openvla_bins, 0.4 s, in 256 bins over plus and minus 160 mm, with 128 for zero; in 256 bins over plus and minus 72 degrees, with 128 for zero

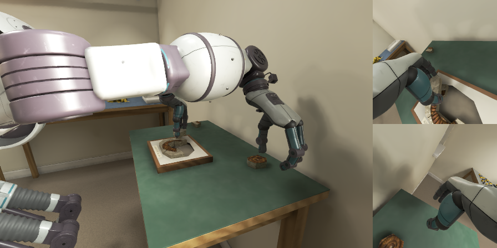R 234 79 473, 2 95 31, 34 28 -90, 67, tips 21 14 153, 30 101 154, 6 102 154. L -27 23 772, 4 96 29, -23 29 -93, 61, tips 21 -16 153, 30 -97 154, 6 -97 155. Base. Camera 333, -3 -95 -30

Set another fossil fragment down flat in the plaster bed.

129 128 127 128 129 129 144 128 128 128 128 128 128 128 128 128 120 131 120 128 116 125 99 128 128 128 128 128 128 128 128 128 128 128 128
